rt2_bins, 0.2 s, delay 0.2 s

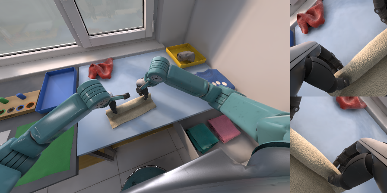R 511 -130 750, -21 2 -98, 96 18 -21, 15, tips 15 31 125, 21 64 126, 4 58 125. L 486 30 750, -20 -7 -98, -97 -8 21, 15, tips 15 -31 125, 21 -60 126, 4 -62 125. Base. Head -20 54. Camera 203 -25 1204, 55 -20 -81, -34 -94 0

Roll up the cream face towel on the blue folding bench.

0 127 128 121 129 123 128 218 128 128 128 128 128 128 128 128 128 127 128 121 129 121 128 223 128 127 128 128 128 128 128 128 128 128 128 128 128 128
